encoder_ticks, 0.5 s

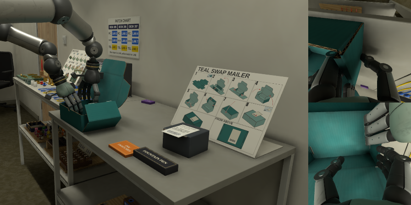R joints 100 -12 -122 49 -65 35 63, 610 73 88, -6 9 -99, -5 99 10, 82, tips 0 -49 145, 23 49 146, 0 50 145, -23 52 146. L joints 85 43 -104 108 -51 -19 58, 561 130 24, 34 -25 -91, 5 97 -25, 4, tips 0 9 141, 23 -12 145, 0 -12 146, -23 -13 146. Torso joints 751. Base. Camera 82 -1060 367, 61 76 -22, 78 -62 4
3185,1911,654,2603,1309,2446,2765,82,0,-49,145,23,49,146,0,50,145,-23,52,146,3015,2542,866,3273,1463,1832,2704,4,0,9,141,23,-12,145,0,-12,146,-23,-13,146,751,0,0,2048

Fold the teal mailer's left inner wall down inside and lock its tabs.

3160,1857,595,2544,1286,2460,2765,65,0,-50,145,23,44,148,0,37,148,-23,31,145,3016,2540,865,3273,1461,1829,2704,5,0,10,141,23,-13,145,0,-13,146,-23,-14,146,750,0,0,2048
